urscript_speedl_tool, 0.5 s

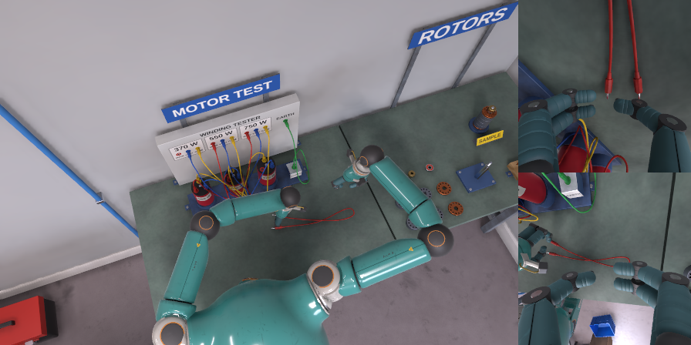R 233 1356 584, -22 98 2, 93 20 30, 22, tips 0 -20 130, 12 19 131, -12 19 130. L -5 1509 541, -17 98 13, -22 9 -97, 22, tips 0 20 130, 12 -19 130, -12 -19 131. Base. Camera 1548, -5 90 43, 100 5 0

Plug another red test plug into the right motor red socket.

speedl(in_tool([0.000, 0.000, 0.000, 0.00, 0.00, 0.00]), a=5) # right
rq_move(210) # right
set_thumb([0.000, 0.000, 0.000]) # right
set_index([0.000, 0.000, 0.000]) # right
set_middle([0.000, 0.000, 0.000]) # right
speedl(in_tool([0.027, 0.006, 0.026, 0.00, -0.02, 0.00]), a=5) # left
rq_move(211) # left
set_thumb([0.000, 0.000, 0.000]) # left
set_index([0.000, 0.000, 0.000]) # left
set_middle([0.000, 0.000, 0.000]) # left
set_base([0.000, 0.000, 0.000])
